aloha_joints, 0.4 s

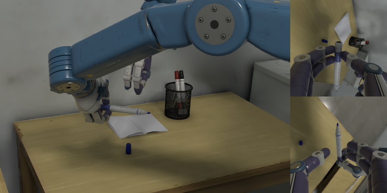R joints 128 -4 73 41 -56 -112, 648 -73 970, 3 51 -86, -4 86 51, 32, tips 0 -25 145, 12 24 146, -12 24 147. L joints 101 -7 39 60 -66 72, 711 -32 922, 4 -79 -62, 5 -61 79, 8, tips 0 12 145, 12 -14 146, -12 -14 146. Torso joints 711. Camera 299 863 1330, 31 -88 -36, -94 -34 4
[1.764, -0.124, 0.688, 1.049, -1.146, 1.254, 0.07, 0.000, 0.012, 0.145, 0.012, -0.014, 0.146, -0.012, -0.014, 0.146, 2.227, -0.075, 1.281, 0.711, -0.985, -1.962, 0.25, 0.000, -0.025, 0.145, 0.012, 0.024, 0.146, -0.012, 0.024, 0.147, 0.711]

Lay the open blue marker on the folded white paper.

[1.763, -0.124, 0.687, 1.050, -1.146, 1.254, 0.00, 0.000, -0.005, 0.138, 0.012, 0.002, 0.139, -0.012, 0.001, 0.140, 2.184, -0.108, 1.288, 0.763, -0.936, -1.995, 0.21, 0.000, -0.021, 0.145, 0.012, 0.021, 0.146, -0.012, 0.021, 0.146, 0.711]
